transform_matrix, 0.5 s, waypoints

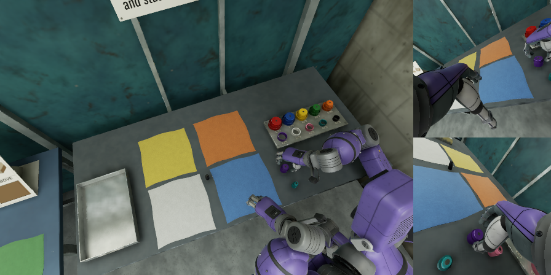R 542 0 53, 0 1 -100, 98 21 0, 47, tips 15 16 124, 24 78 125, 7 78 126, -10 40 66. L 451 236 176, 0 0 -100, -100 0 0, 96, tips 15 12 123, 21 -106 124, 4 -106 125, -13 -107 122. Base. Camera 440 429 989, 41 -23 -88, -61 -79 -8
right matrix: -0.214 0.977 0.003 0.542 0.977 0.214 0.005 0.000 0.004 0.004 -1.000 0.053; gripper: 0.047; thumb: 0.015 0.016 0.124; index: 0.024 0.078 0.125; middle: 0.007 0.078 0.126; ring: -0.010 0.040 0.066
left matrix: -0.001 -1.000 0.001 0.451 -1.000 0.001 -0.002 0.236 0.002 -0.001 -1.000 0.176; gripper: 0.096; thumb: 0.015 0.012 0.123; index: 0.021 -0.106 0.124; middle: 0.004 -0.106 0.125; ring: -0.013 -0.107 0.122
base: 0.000 0.000 0.000

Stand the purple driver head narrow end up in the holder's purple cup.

right matrix: -0.204 0.979 0.005 0.542 0.979 0.204 -0.004 0.000 -0.005 0.004 -1.000 0.043; gripper: 0.046; thumb: 0.015 0.018 0.124; index: 0.024 0.075 0.125; middle: 0.007 0.075 0.126
left matrix: -0.001 -1.000 0.004 0.450 -1.000 0.001 0.001 0.236 -0.001 -0.004 -1.000 0.176
